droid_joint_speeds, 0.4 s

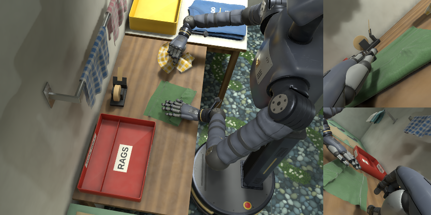R joints 0 46 -10 73 125 -71 -105, 426 -317 876, 19 53 -83, 28 78 56, 12, tips 15 28 125, 15 67 125, 7 44 74, -10 40 66, -22 39 60. L joints 31 12 -108 83 -39 -72 108, 380 -61 766, 43 -10 -90, -86 26 -44, 30, tips 55 -104 75, 27 -144 97, 4 -153 102, -17 -144 98, -40 -121 87. Torso joints 826. Base. Camera 427 765 2099, 3 -54 -84, -99 -10 3

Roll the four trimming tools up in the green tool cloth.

[0.03, -0.01, 0.00, -0.05, 0.01, -0.04, -0.03, 1.00, 0.003, 0.040, -0.010, 0.003, -0.035, -0.010, 0.000, 0.000, -0.009, 0.001, 0.000, -0.009, 0.000, 0.000, -0.009, -0.02, -0.02, 0.01, -0.03, 0.00, -0.03, 0.00, 0.69, 0.000, 0.000, 0.000, 0.000, 0.000, 0.000, 0.000, 0.000, 0.000, 0.000, 0.000, 0.000, 0.000, 0.000, 0.000, 0.000, 0.000, 0.000, 0.000]
